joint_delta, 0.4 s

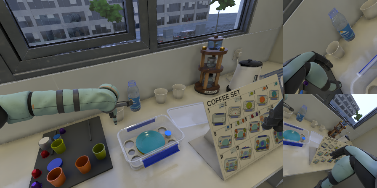R joints 158 68 -89 129 139 -100 123, 363 -78 1138, 0 0 -100, 100 0 0, 81, tips 13 -10 103, 18 89 104, 3 90 105. L joints 95 81 -85 106 88 -94 125, 582 360 894, 1 -1 -100, -71 -70 0, 39, tips 13 -13 105, 18 -65 106, 3 -65 105. Torso joints 161. Base. Camera 208 37 1297, 78 36 -51, 37 -92 -9

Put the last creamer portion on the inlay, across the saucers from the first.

L442625508503473579426501t500500500i500501500m500500500 B500500500
